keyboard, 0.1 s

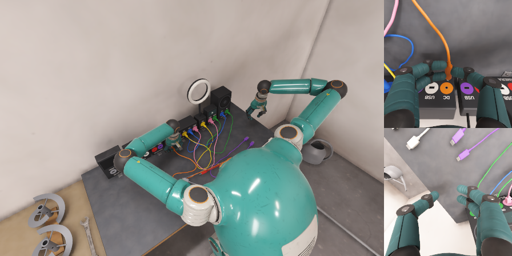R 331 849 898, -2 99 14, -99 0 -16, 34, tips 0 -26 146, 12 25 146, -12 25 147. L -161 939 735, -10 98 14, -85 -1 -53, 6, tips 0 13 130, 12 -10 130, -12 -10 131. Base. Camera 994, -4 72 69, 100 6 0

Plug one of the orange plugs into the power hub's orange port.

L> f1 w1 x6
